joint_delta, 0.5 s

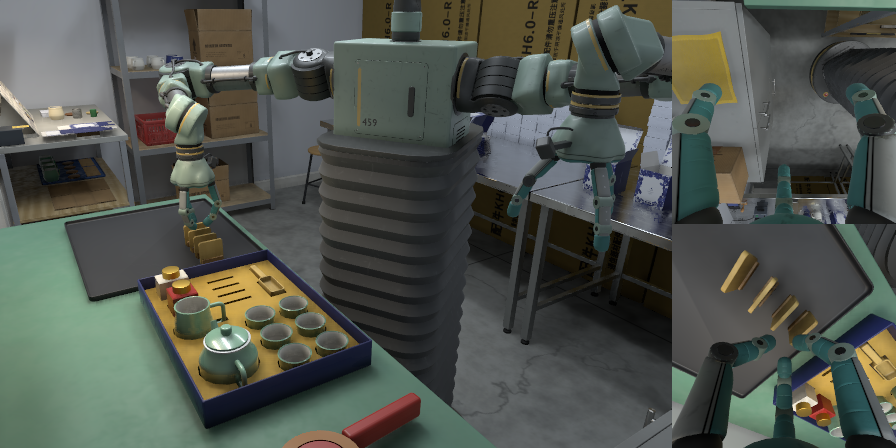R joints 65 82 -79 133 -132 98 130, 314 -378 1006, 0 0 -100, 32 95 0, 24, tips 0 -20 147, 17 10 147, -17 11 146. L joints 123 75 -109 117 -118 121 -90, 375 403 1181, 0 0 -100, 0 -100 0, 142, tips 0 82 147, 71 -41 147, -71 -41 147. Torso joints 491. Base. Camera 1157 428 1456, -82 -43 -38, -47 88 0

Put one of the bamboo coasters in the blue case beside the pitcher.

R432660456499546328550499t500500500i500500500m501500500 L498498500497500499500500 B500500500
